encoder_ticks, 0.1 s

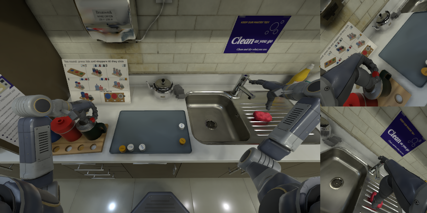R joints 42 47 3 84 30 -92 -34, 540 -484 223, 21 0 -98, 98 1 21, 96, tips -12 -11 117, 26 138 102, 4 140 113, -16 134 108, -36 121 88. L joints 67 38 -45 109 49 -97 -17, 453 328 171, 0 0 -100, -95 32 0, 14, tips 16 -30 124, 24 -57 126, 7 -60 125, -11 -42 56, -22 -41 51. Torso joints 692. Base. Head 0 49. Camera 112 0 650, 66 0 -75, 0 -100 0
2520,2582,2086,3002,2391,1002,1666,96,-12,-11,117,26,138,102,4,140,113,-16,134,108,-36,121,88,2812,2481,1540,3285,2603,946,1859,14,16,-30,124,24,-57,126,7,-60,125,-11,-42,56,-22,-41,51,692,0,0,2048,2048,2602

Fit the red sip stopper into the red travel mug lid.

2520,2580,2086,3002,2391,1004,1665,96,-12,-11,117,25,139,102,4,139,114,-15,133,108,-36,121,88,2850,2523,1574,3234,2619,945,1850,0,17,-42,121,23,-50,124,6,-54,123,-11,-43,56,-22,-41,51,693,0,0,2048,2048,2602
